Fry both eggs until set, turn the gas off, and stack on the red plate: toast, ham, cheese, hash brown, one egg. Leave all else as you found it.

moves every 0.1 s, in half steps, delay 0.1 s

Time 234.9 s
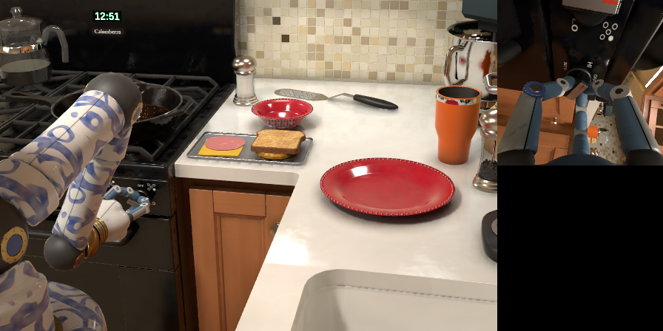C524 R433672593539506592536407491009t500483646i505508642m492507643e441593529

Rt499534475
Rt499534475
Rt499534475
Rt499534475
Rt499534475
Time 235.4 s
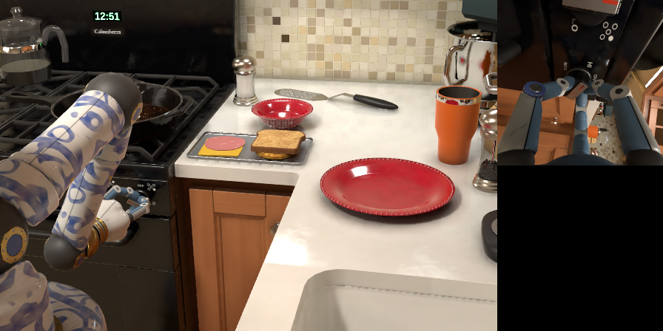C524 R433672593539506592536407491009t500483646i505508642m492507643e441593529

Rt499534475
Rt499534475
Rt499534475
Rt499534475
Rt499534475
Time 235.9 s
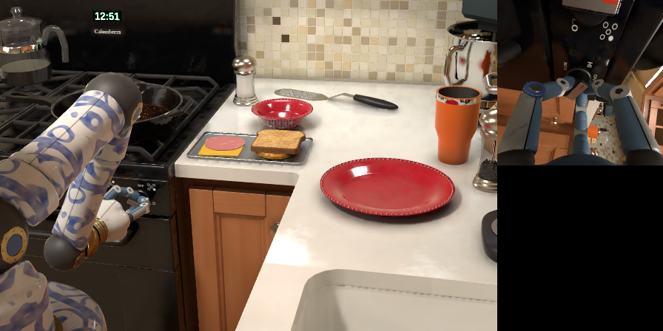C524 R433672593539506592536407491009t500483646i505508642m492507643e441593529

Rt499534475
Rt499534475
Rt499534475
Rt499534475
Rt499534475
Rt499534475
Rt499534475
Rt499534475
Rt499534475
Rt499534475
Rt499534475
Rt499534475
Rt499534475
Rt499534475
Rt499534475
Rt499534475
Rt499534475
Rt499534475
Rt499534475
Rt499534475
Rt499534475
Rt499534475
Rt499534475
Rt499534475
Rt499534475
Rt499534475
Rt499534475
Rt499534475
Rt499534475
Rt499534475
Rt499534475
Rt499534475
Rt499534475
Rt499534475
Rt499534475
Rt499534475
Rt499534475
Rt499534475
Rt499534475
Rt499534475
Rt499534475
Rt499534475
Rt499534475
Rt499534475
Rt499534475
Rt499534475
Rt499534475
Rt499534475
Rt499534475
Rt499534475m510478487
Rt499534475
Rt499534475
Rt499534475
Rt499534475
Rt499534475
Rt499534475
Rt499534475
Rt499534475
Rt499534475
Rt499534475
Rt499534475
Rt499534475
Rt499534475
Rt499534475
Rt499534475
Rt499534475
Rt499534475
Rt499534475
R496500501502500508500t499534475
R496500501504500516500t499534475
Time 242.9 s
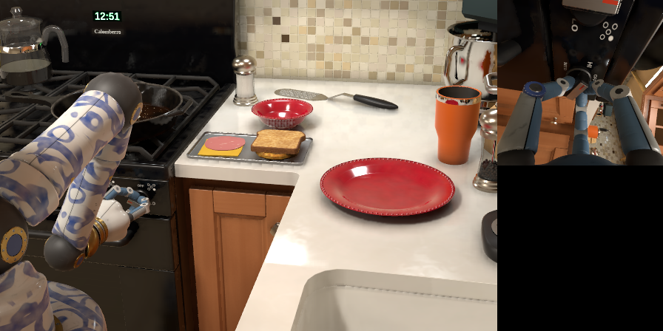C524 R433672593539507592537407491009t500483646i505508642m492507643e441593529

R496500499506500523500t499534475
R498500499508500531500t499534475
R498500499509498535500t499534475i499476491
R496498501509498535500t499534476m508476488
R496498501507498535500t499534476
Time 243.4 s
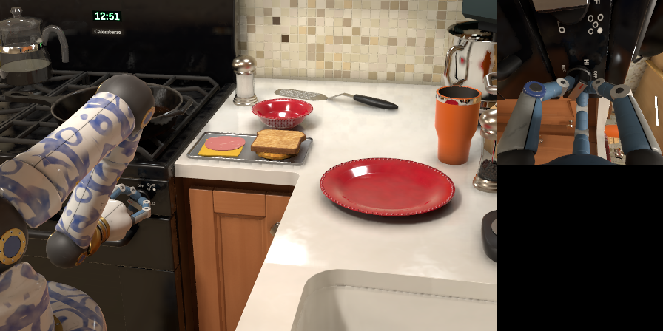C524 R434673593537510592558420485009t500484646i507508643m493508643e446594526

R496500501507498535500t499534475
R496500499509500535500
R496500499509500537500e533510483
R496500499509498537500
R496498501509498535500
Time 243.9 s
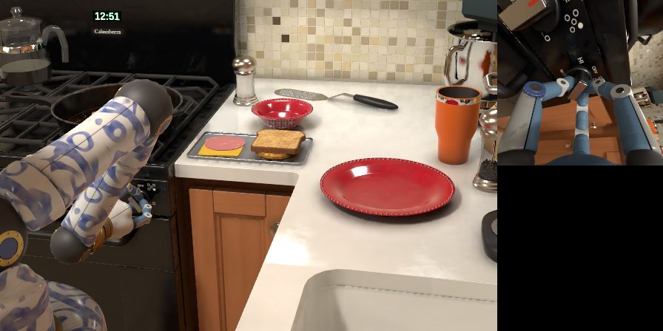C524 R434673593534514593580444479009t500484646i507508643m493508643e454595522

R496498501509498535500
R496500499509498537500
R496500499509498537500
R496498499507498535500
R496498499507498535500
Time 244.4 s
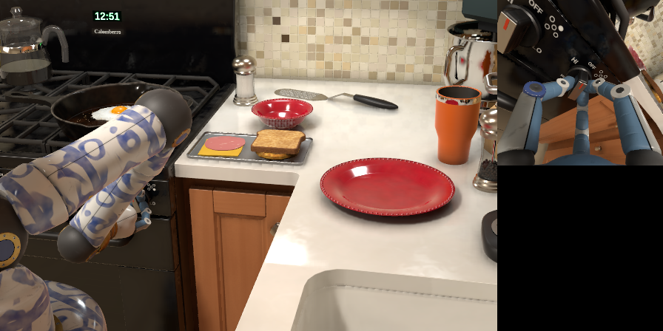C524 R434673593529517594594474476009t500484646i507508643m494508643e462597517

R496500499509498535500
R496500499509500535500
R496500499509500537500t499534475i496477490m506476488
R496500499509498535500
R496498499508498533500
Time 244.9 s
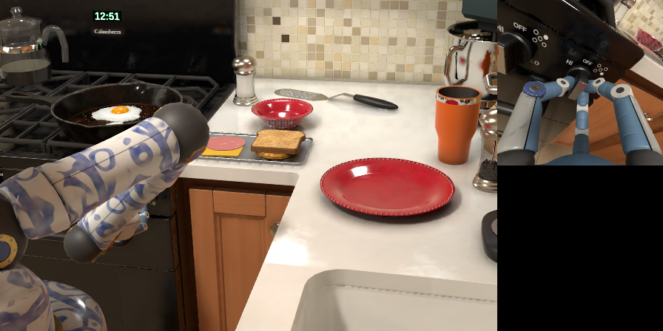C524 R434674593523517596597507475009t500484646i508508643m494508643e469601512

R496498499506498525500
R496498499504498517500t499534475m504475489
R496496499503498512500
hold
R496496499
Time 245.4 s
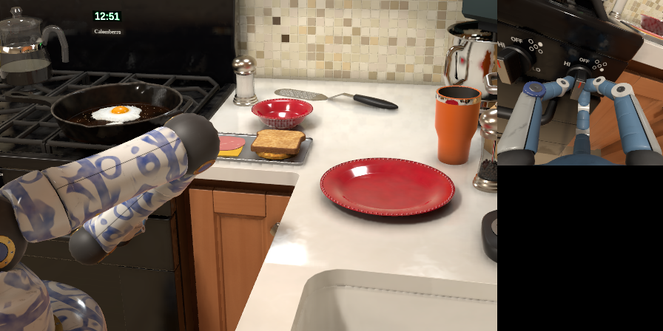C524 R434674593520517596594524476009t500484646i509507643m496509642e473605508

hold
Rt500527483i492485493m503482493
Rt500510495i498495498m502495498
Rt500499500i501500500m499500500
Rt500498500i501500500m498500500
Rt500498500i502500500m497500500
Rt500498500i503500500
Rt500494500i507502501m492501501
R498500500500500500500t500492500i513505502m484505503
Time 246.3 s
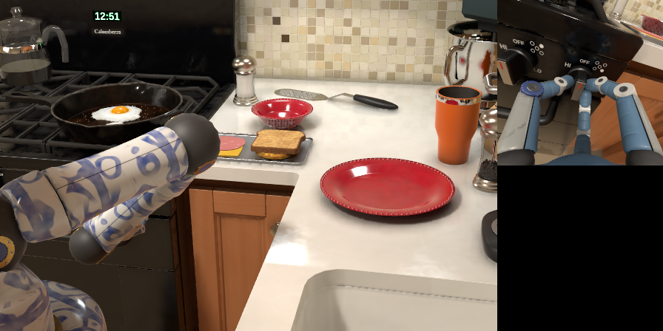C524 R434673593519517597594524477016t500481646i512509643m495513642e473605508

Rt500493500i515506503m481506504
Ri508503502m481504504
Rm484501502
Rm494497501
Rm502496500
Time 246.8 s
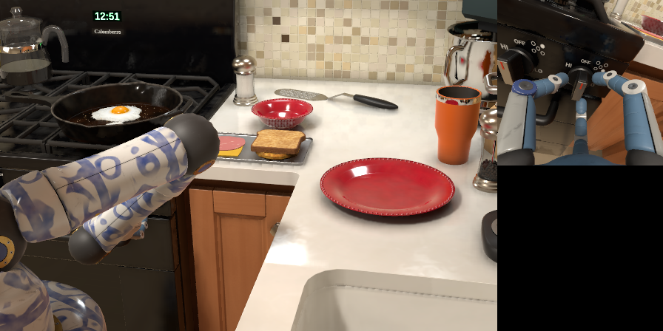C524 R434674593519517597594524477044t500473646i524514646m471518647e473605508

Rm505497500
hold
R499500496500500498500
R496498483498500492500
R491498465496500484500t500496500i503502500m498501500
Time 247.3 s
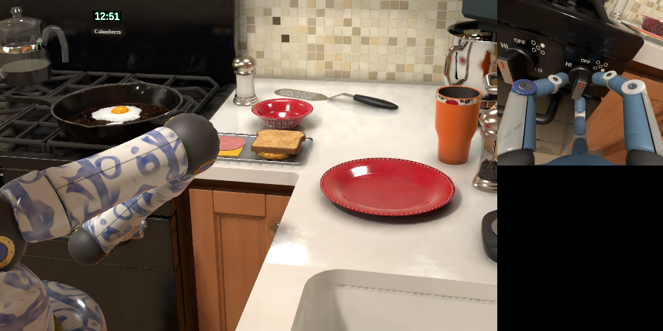C524 R434674593520517597595523477040t500473646i524514646m475514647e473605508

R487492450491496480500t500490500i508505500m493504500
R486486444483492482500t500485500i512507500m488507500
R487478450477486489500t500483500i515509500m485509500
R490472461470482497500t500482500i516509500m484509500
R491468465469480500500t500482500i517510500m483510500
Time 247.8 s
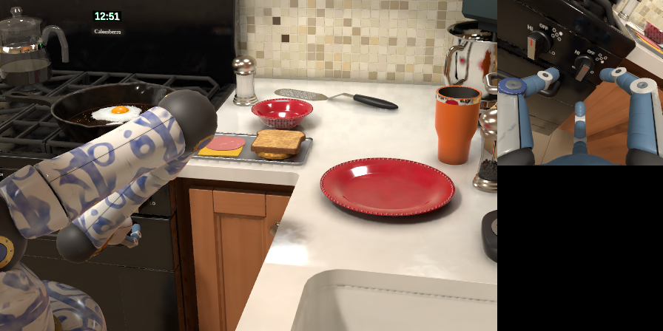C524 R430670580515529595598507483071t500456646i537521646m463522647e473594506

R494468467467482500500t500482500i517510500m483510500
R496470466467482500500t500483500i517510500m483510500
R496470466467482498500t500485500i516509500m484509499
R498468468468482498500t500481500i516509500m484509500
R500468467468482496500t500488500
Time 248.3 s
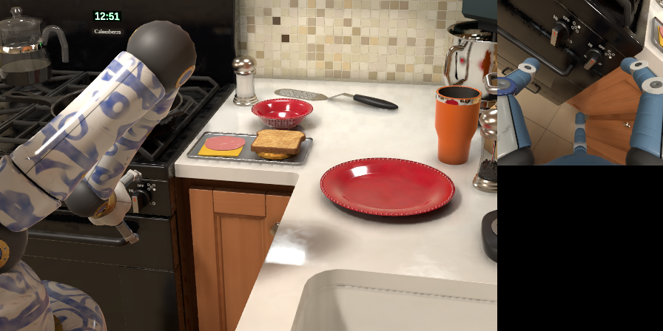C524 R428663570500555583600504498128t500429647i563536647m437536647e467565491

R502468468467482494500t500493500m494503500
R504468468467482494500
R507468469467482492500
R509468469469482491500
R511466470468482489500
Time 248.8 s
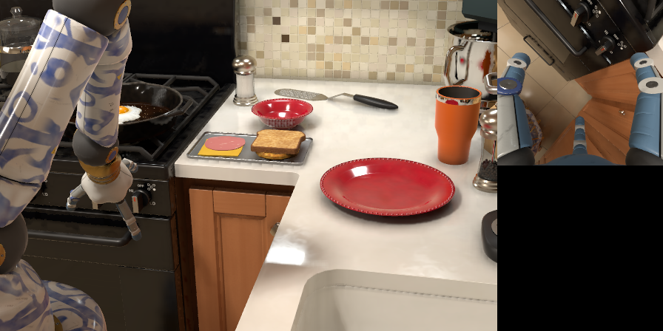C524 R428655561491577563599499514142t500418647i571541647m429541647e449542477

R515466469470482489500
R515466471472482487500
R522468472471480485500
R526466473471480485500
R530466472473480484500
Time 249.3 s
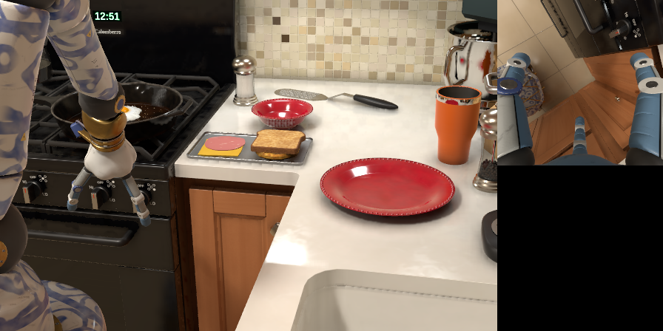C524 R432647552493592538594494533142t500418647i571541647m429541647e430533470

R534466471477478483500
R538468472479476481500
R543468475479474481500
R548468478481474482500
R554468476483472484500
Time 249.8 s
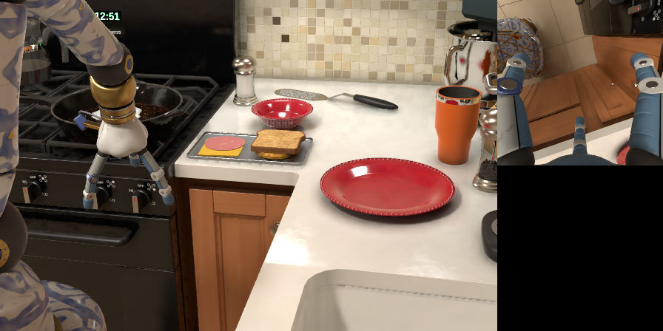C524 R442638543502598518584489554142t500418647i571541647m429541647e423531467

R558470477485470483500
R561472478486468485500
R565472479489468488500
R569472480489468490500
R572474482492466492500
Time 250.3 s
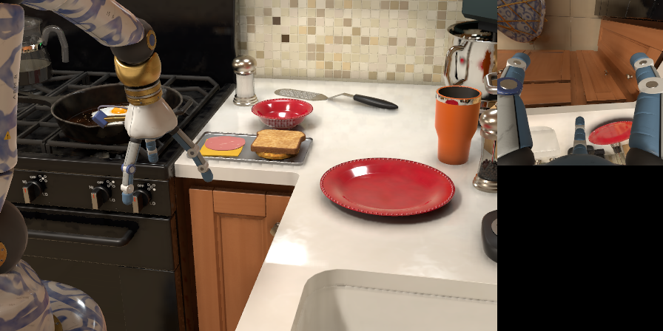C524 R459630536511599508563487577142t500418647i571541647m429541647e423530465

R575476485492464494500
R579476486493464496500
R582478489494464500500
R582480491494466501500
R584480491493466504500
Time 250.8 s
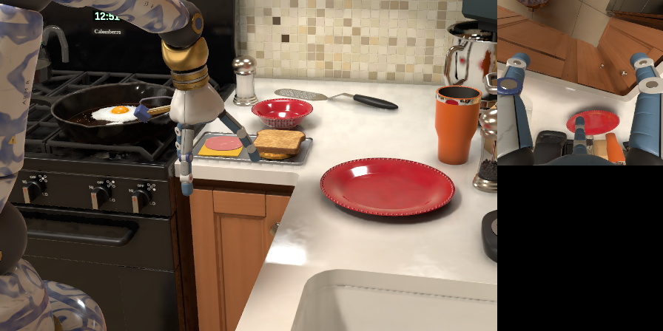C524 R482623532511599505530492595142t500418647i571541647m429541647e433533465

R585480493491466506500
R583484495492466510500e578534507
R578486499494470510500e576540507
R564488498496476507500
R543492499495484505500
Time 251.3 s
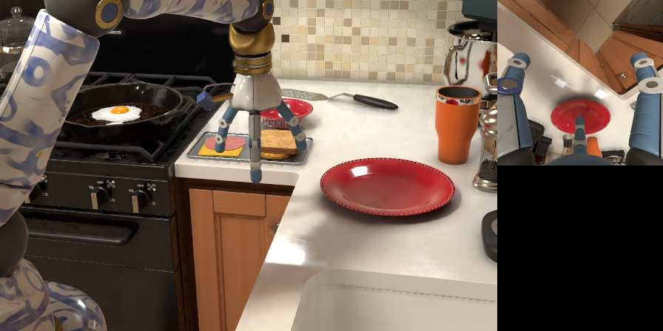C524 R502619531502600502504498600142t500418647i571541647m429541647e449540467

R522496498497492503500
R506500500
hold
hold
hold
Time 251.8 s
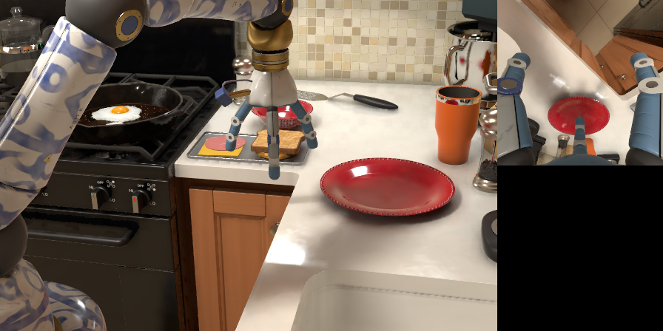C524 R506619531500600500498500600142t500418647i571541647m429541647e455543468

hold
hold
hold
hold
hold
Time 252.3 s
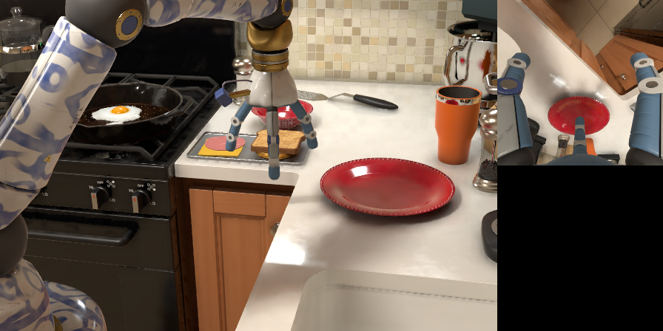C524 R506619531500600500499500600142t500418647i571541647m429541647e455543468

hold
hold
hold
hold
B504500503
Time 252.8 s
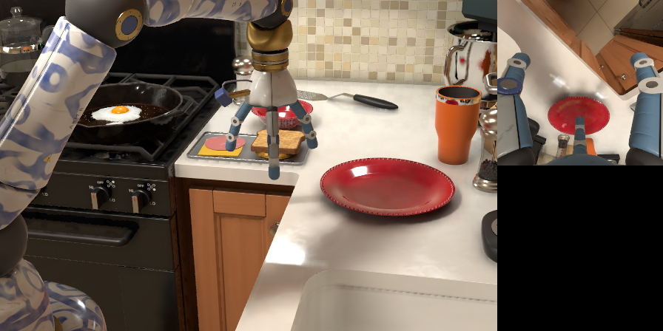C524 R506619531500600500499500600142t500418647i571541647m429541647e455543468

B510501507
B517503511
B524504515
B529505520
B534506524
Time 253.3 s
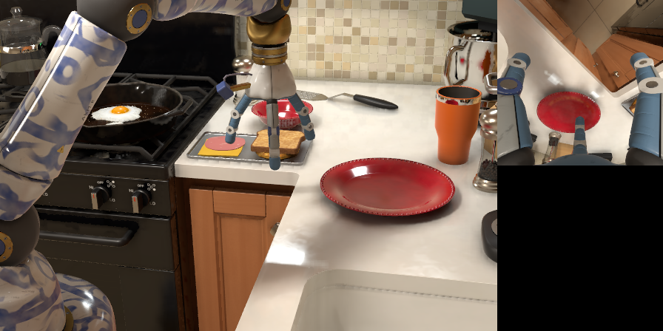C524 R506618542500600500495500600142t500418647i571541647m429541647e457543476

B538507526
B542507527
B543508528
B544508529
B543508529
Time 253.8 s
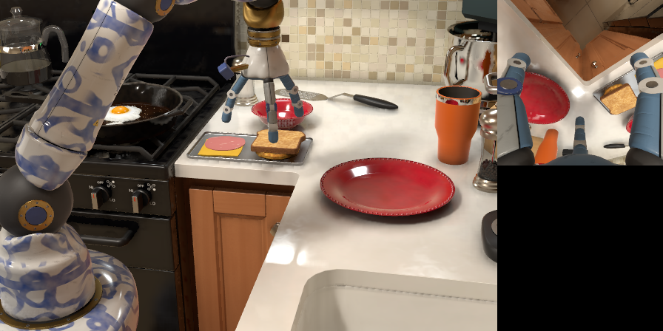C524 R503619573500600500485500599142t500418647i571541647m429541647e461543501

B540507528
B537506525
B533505522
B529505519
B523504515
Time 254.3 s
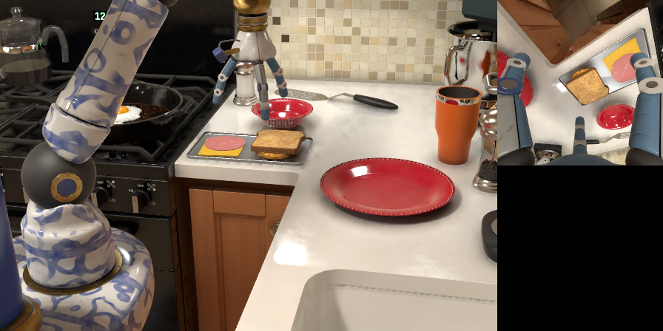C524 R498619603500600500475500597142t500418647i571541647m429541647e463543530

B516503511
B508501506
hold
hold
hold
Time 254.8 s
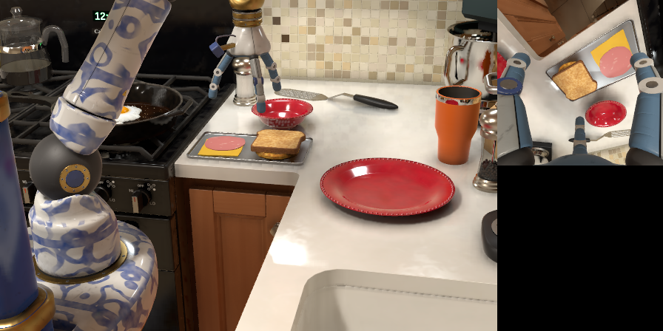C524 R496619609500600500473500596142t500418647i571541647m429541647e463543535

hold
R508512506500508500500
R518524514500518500500
R529538524500528500500
R536546528500534500500
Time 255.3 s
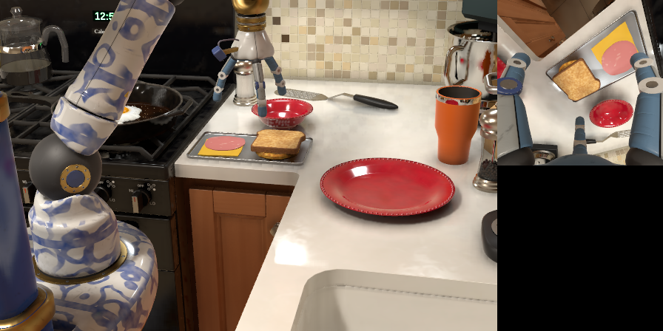C524 R499622611500600500481500598142t500418647i571541647m429541647e465545537

R538552529502536500500
R538554529501536498500
R536552528501536498500
R534550527502532500500
R523552517502522500500
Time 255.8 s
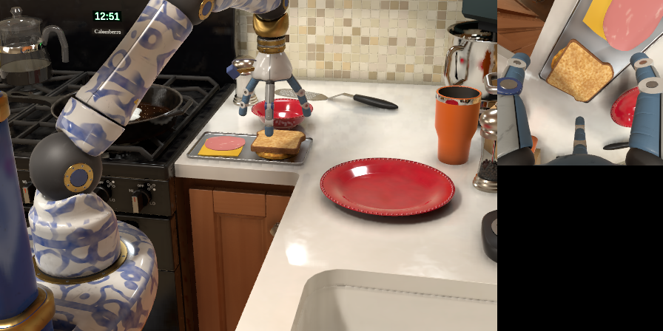C524 R509636619500600500515500599142t500418647i571541647m429541647e472555547

R513552509500512498500
R505548503
R500542502
R500524500
hold
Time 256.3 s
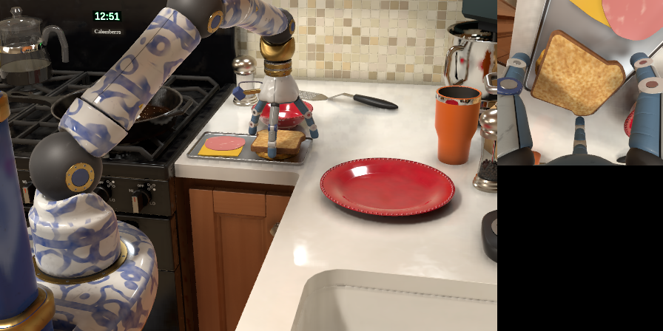C524 R511649621500600499523501597142t500418647i571541647m429541647e475562552

R500500498
hold
Rt500503500i498499500m503499500
Rt500505500i496498500m505498500
Ri496498500
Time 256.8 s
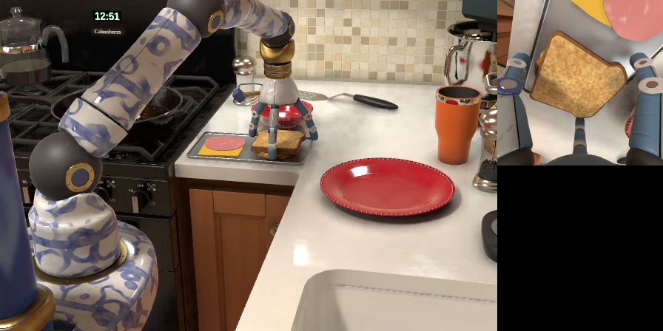C524 R511649620500600500523500597142t500421647i569540647m432539647e475562552

Rt500504500i496498500m503498500
Rt500503500i496498500m503498500
Rt500503500
Ri497498499m503498499
Rt500503499i497498499m503498499
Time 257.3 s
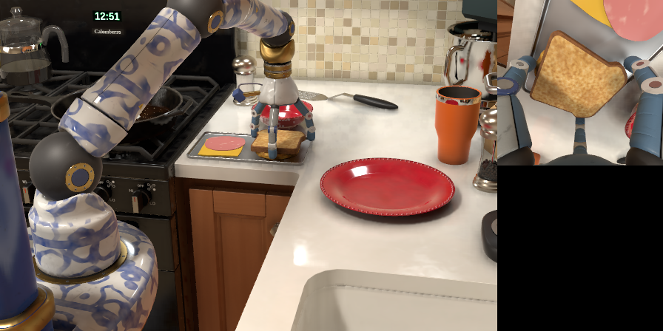C524 R511649620500600500523500597131t500426647i563537647m436537647e475562552

Ri497498500m503498500
Rt500503500i495497500m504498500
Rt500504500i495497500m504498500
Rt500504500m504498500
Rt500501501i498499501m502499501
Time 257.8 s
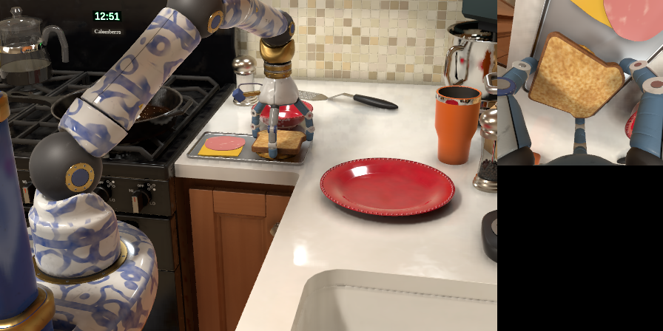C524 R511649620500600500523500597121t500430646i559533646m440534647e475562552

Rt500503501i493497501m507497501
hold
Rt500505501i492497501m508496501
hold
hold
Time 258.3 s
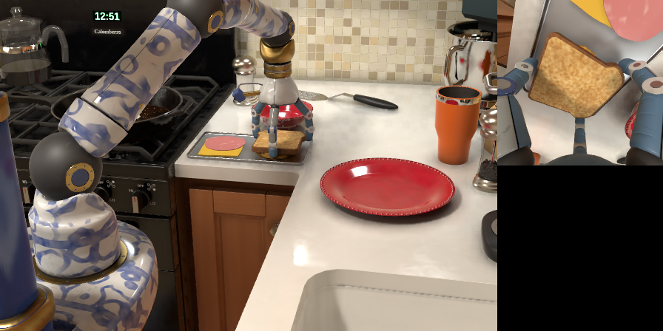C524 R511649620500600500523500597119t500431647i558533647m442533647e475562552

R500476500i493497501
R500452500
R503438495
R511440487
R530454465
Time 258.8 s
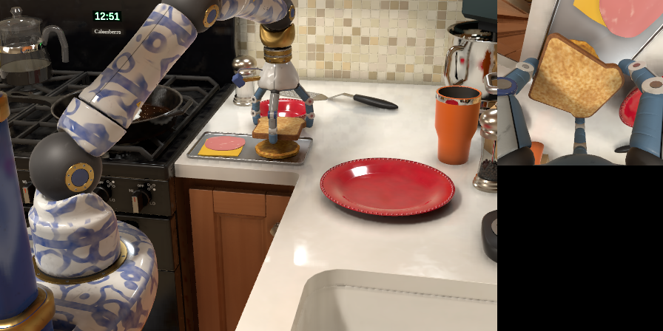C524 R512639620501600500523500597118t500431647i557533647m442533647e473559550

R549472440
R563484424e522488449
R570494416
R571496414
R570496412
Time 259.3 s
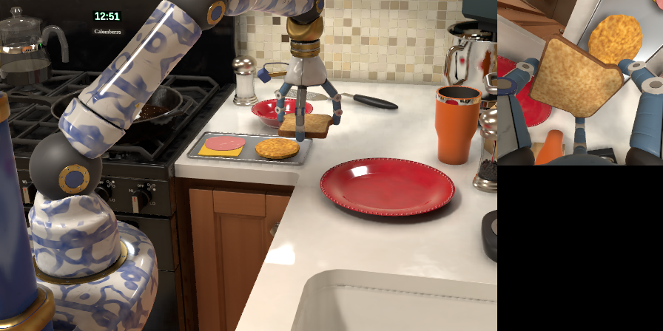C524 R527634602500600500523500597118t500431647i557533647m442533647e477555540

R570496412
R573498413
R573498413
R571496414
R570496416500500500500
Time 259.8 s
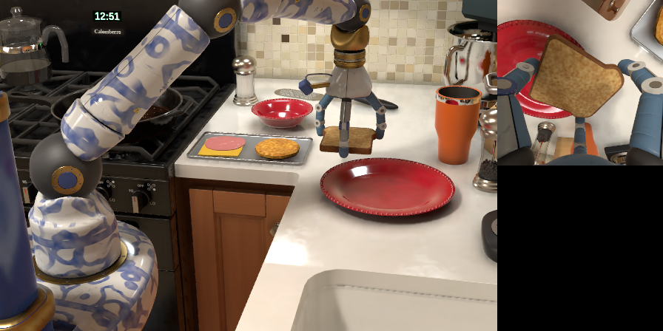C524 R546633578500600500523500597117t500431647i556533647m443533647e483556529

R567498421
R552498437
R536498456
R517498477
R506500492
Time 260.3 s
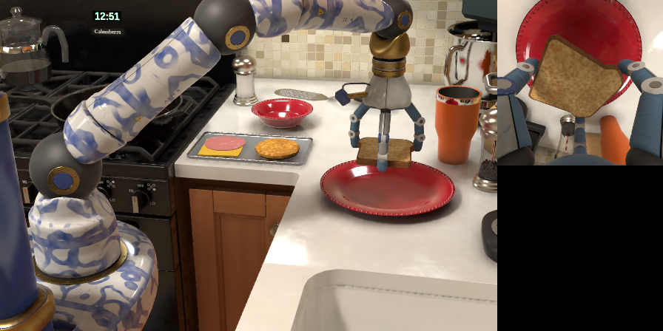C524 R560632561500600500523500597117t500431647i556533647m443533647e489561522

hold
hold
R501518504t500503500i495496501
R502538508
R505552511
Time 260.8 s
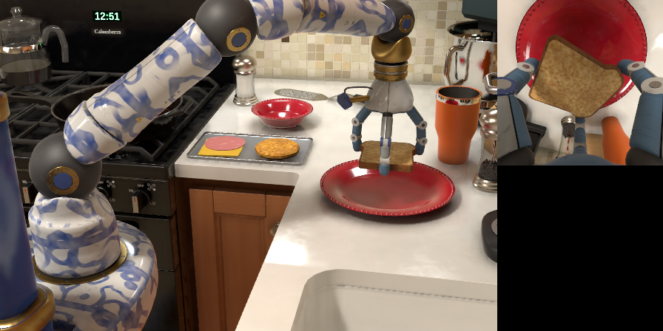C524 R561636562500600500523500597117t500431647i556532647m443533647e490562522

R505558513
R504552509
R501540506
R499532502
R498526500e509510494
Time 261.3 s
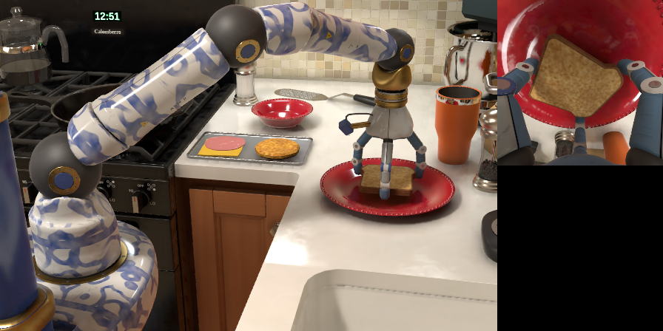C524 R562648564500600500523500597116t500431647i556532647m443533647e493566524

R500516500e507508494
hold
hold
R500500500t500502500i497499500m502498500
R500498500t500499500i500501500m500501500
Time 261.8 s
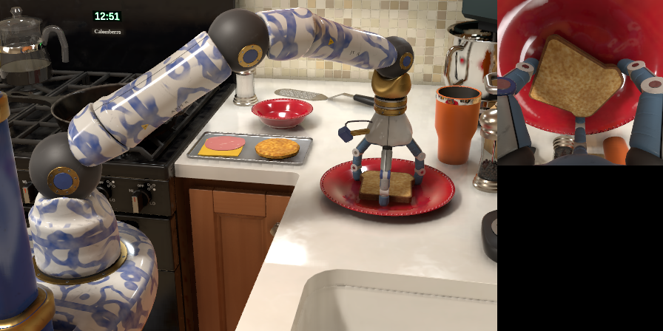C524 R561651564500600501523499597116t500431647i556532647m443533647e494568523

Ri501501500m499501500
R500496500t500498500i502501500m499501500
Rt500498500i502501500m498501500
R500496500t500497500i503501500m497501500
R500496500t500493500i508505500m492504500
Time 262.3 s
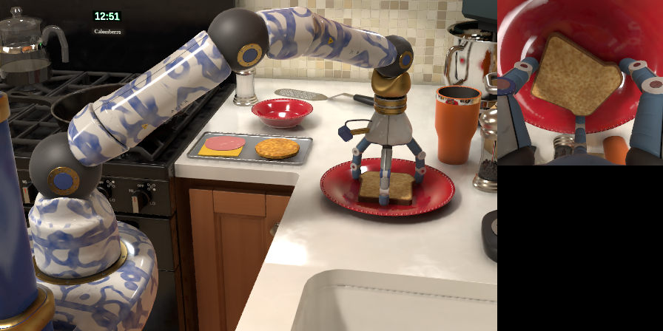C524 R561650564500600500523500597122t500429647i559533647m441534647e493568523

R500496500m493504500
Rt500497500
hold
hold
hold
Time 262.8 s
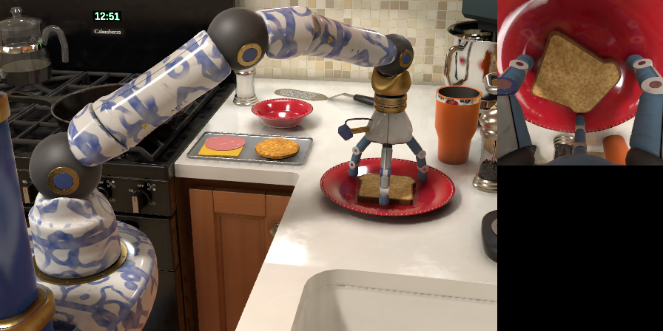C524 R561650564500600500523500597137t500423647i566538647m434538647e493567523

R500476500
R498452500t500504500i498499500m502499500
R491442504t500510500i493496500m507496500
R479444514t500512500i490494500m510494500
R452460531t500510500i490495500m509495500
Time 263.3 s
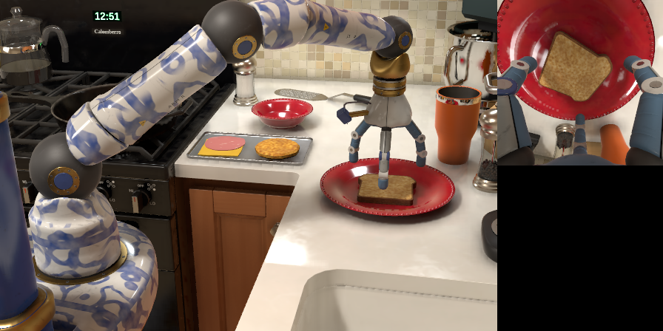C524 R559639565500600500523500597122t500432647i560535647m440535647e490563523

R427480547t500506500i490495500m509495500
R411494558t500504500i490495500m509495500
R408498561t500504500i490494500m509495500
R408498561t500506500i491494500m509495500
R406498561t500508500i490494500m509494500
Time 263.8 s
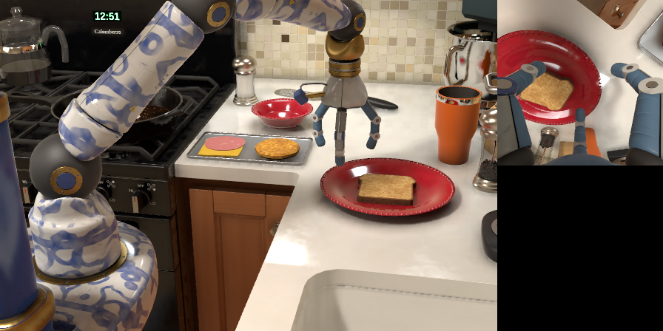C524 R539636578501600500523500597098t500440647i547527647m452528647e480553526

R406498561500502502500t500508500i490494497m510494499e467476515
R406498561t500508500i490494493m510494495
R408498559t500508500i490494489m511494490
R406498561t500508499i490494488m511494487
R406498561t500511493i490494492m510495490
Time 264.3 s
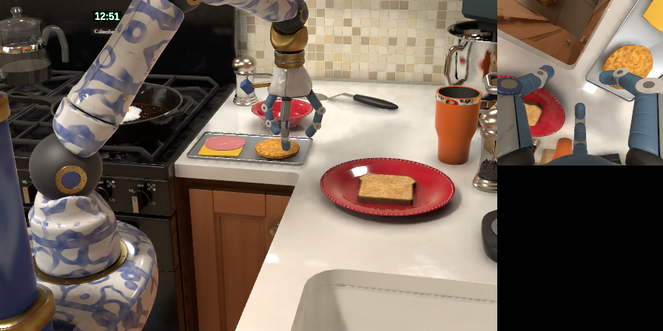C524 R511636597501600500524500597061t500453647i530517636m470518638e468546533

R406498561t500512489i492495496m509495494
R408498561t500512487i497499499m503498498
R408498561t500511492i497498500m504497500
R410498560t500508496i498499500
R415498557t500507499m502499500
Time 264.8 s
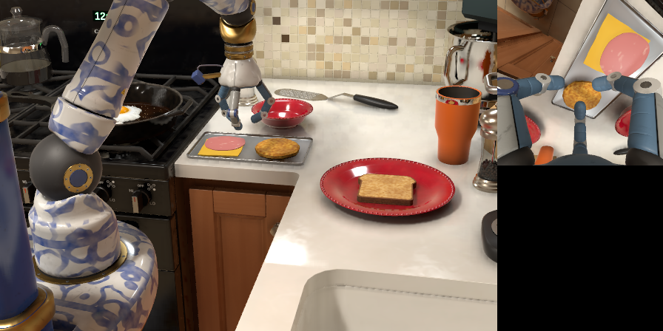C524 R489635611500600500524500597039t500470633i523513633m477513633e462544539

R433498544t500498503i497498499m503499499
R452500531t500501500i489494494m511494494e494506516
R475500517t500498499i500501500m501500500
Rt500504498i502501501m499501501
Rm494503503
